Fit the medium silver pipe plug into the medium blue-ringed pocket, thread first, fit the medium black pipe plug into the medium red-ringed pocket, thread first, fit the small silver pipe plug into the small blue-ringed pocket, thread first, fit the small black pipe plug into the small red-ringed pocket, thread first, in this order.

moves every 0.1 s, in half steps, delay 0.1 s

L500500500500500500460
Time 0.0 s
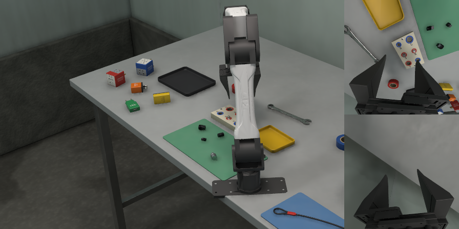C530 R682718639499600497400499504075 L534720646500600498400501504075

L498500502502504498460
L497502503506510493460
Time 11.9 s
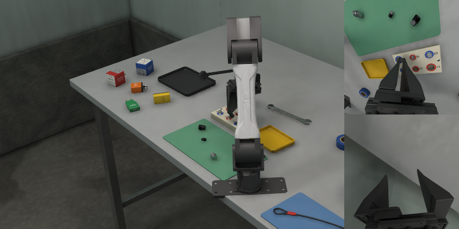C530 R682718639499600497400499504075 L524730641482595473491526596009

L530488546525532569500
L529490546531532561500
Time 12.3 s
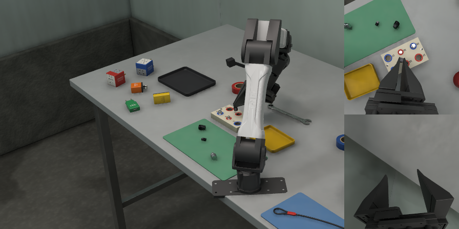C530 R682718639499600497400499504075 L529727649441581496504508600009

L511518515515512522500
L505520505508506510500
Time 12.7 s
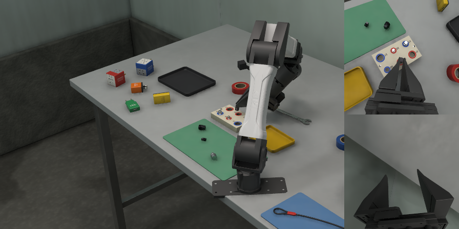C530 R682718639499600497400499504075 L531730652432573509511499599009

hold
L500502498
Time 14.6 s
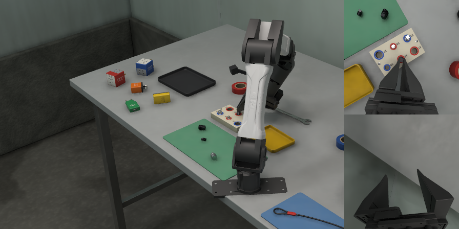C530 R682718639499600497400499504075 L531734652446584508512498599009

L498516498
L498516500
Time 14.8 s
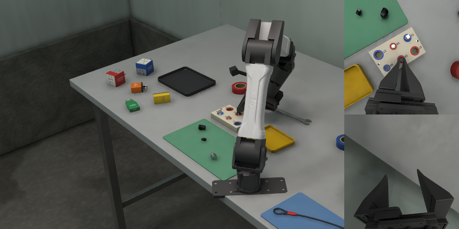C530 R682718639499600497400499504075 L531735652446584508512498599009

hold
hold
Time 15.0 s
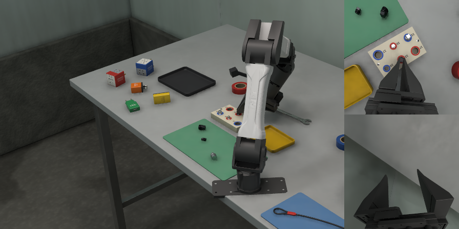C530 R682718639499600497400499504075 L531736652446584508511498599009

L500508498498500500510
hold
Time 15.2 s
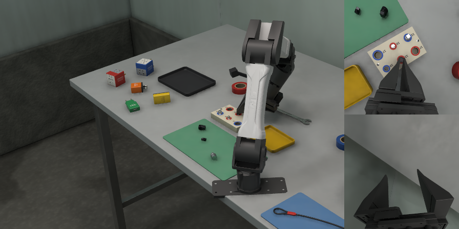C530 R682718639499600497400499504075 L531736652446584508512498599009

hold
hold
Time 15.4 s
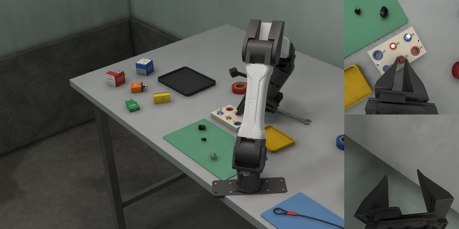C530 R682718639499600497400499504075 L532736652446584508512498599019

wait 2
L498494498500498498500
L498482498500494498500
L493474494501482496500
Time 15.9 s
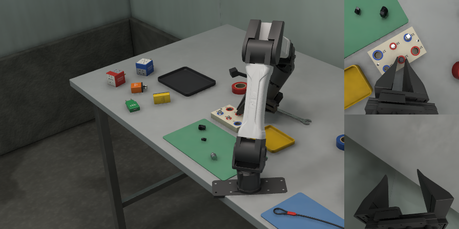C530 R682718639499600497400499504075 L531735652446584508511498599019

L487474493501468494503
L476484486503448495500
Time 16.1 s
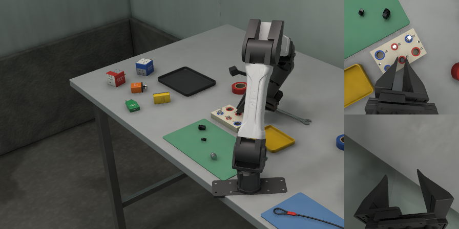C530 R682718639499600497400499504075 L531733651446584506507498600019

L470494479501434496500
L467502474500426498500
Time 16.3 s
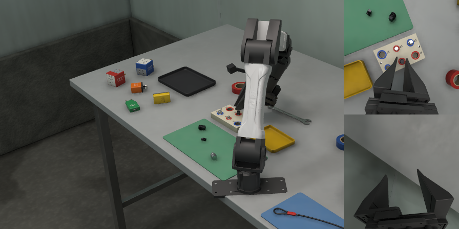C530 R682718639499600497400499504075 L529731650448585499493497600022

L469504474500428498500
L476510480500442500500
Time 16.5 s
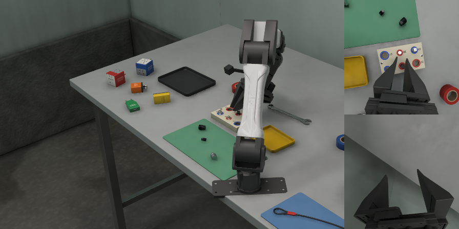C530 R682718639499600497400499504075 L526731648450586487470496595022

L483514486498456500500
L490518491498474500500
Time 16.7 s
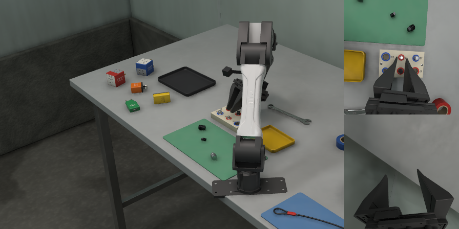C530 R682718639499600497400499504075 L523732646454586478451496587022

L495516495
L498510498
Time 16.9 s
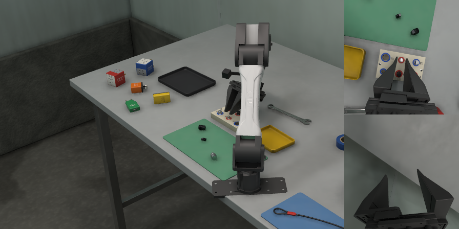C530 R682718639499600497400499504075 L522733645456586473443497582022

hold
hold
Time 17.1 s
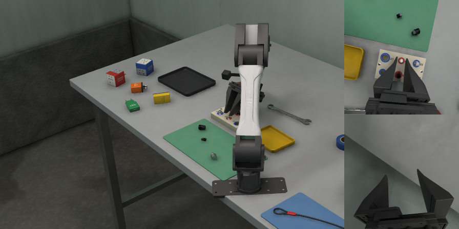C530 R682718639499600497400499504075 L522734645456586473442496581022

L500508500498502502500
L502512502500504502500
L500514502500504502500
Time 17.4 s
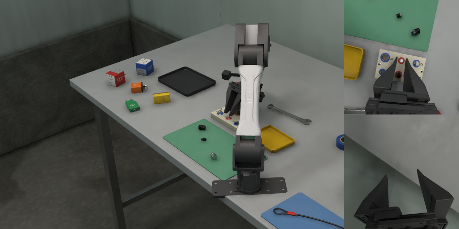C530 R682718639499600497400499504075 L522734645456586473443496582022

L500516502
hold
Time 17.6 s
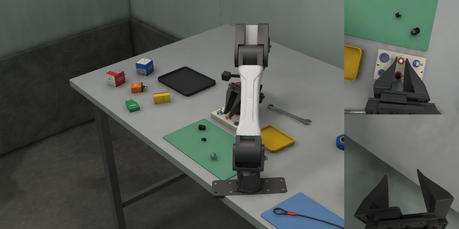C530 R682718639499600497400499504075 L522735646456586474443496582022

L502510500
hold
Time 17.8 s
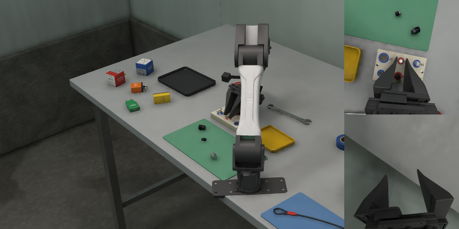C530 R682718639499600497400499504075 L522736646455586474443496582022

L500506500498502502485
hold
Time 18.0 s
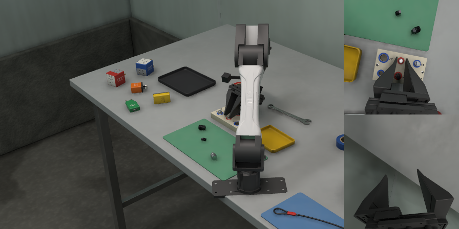C530 R682718639499600497400499504075 L522736646455586474443496582022

hold
hold
